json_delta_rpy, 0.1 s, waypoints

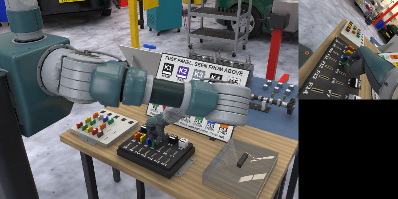R 419 -101 915, 1 4 -100, 7 100 4, 0, tips 15 38 123, 16 55 125, 6 45 63, -10 43 56, -22 41 51. Base. Camera -364 -674 1610, 70 53 -47, 59 -81 -4

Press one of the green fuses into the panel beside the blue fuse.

{"arm": {"position": {"x": 0.2, "y": -0.6, "z": 1.5}, "rotation": {"roll": -0.3, "pitch": 0.2, "yaw": 0.4}, "thumb": {"thumb_x": -0.2, "thumb_y": -2.5, "thumb_z": 0.1}, "index": {"index_x": 0.0, "index_y": 1.0, "index_z": 0.0}, "middle": {"middle_x": 0.0, "middle_y": 0.0, "middle_z": -0.1}, "ring": {"ring_x": -0.1, "ring_y": 0.2, "ring_z": -0.2}, "little": {"little_x": 0.4, "little_y": 0.0, "little_z": -0.1}}, "base": {"forward": -0.2, "left": 0.1, "turn_left": 0.0}}
